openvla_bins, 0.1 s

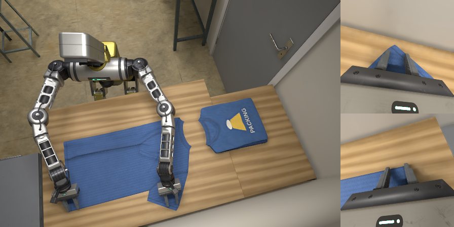R -486 467 1088, 15 90 40, -97 21 -11, 38. L 10 450 1108, 16 92 37, -97 21 -12, 39. Base. Camera 1223, 3 -38 -93

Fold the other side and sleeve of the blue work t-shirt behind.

128 128 128 128 128 128 88 128 128 129 128 128 128 91 128 128 128
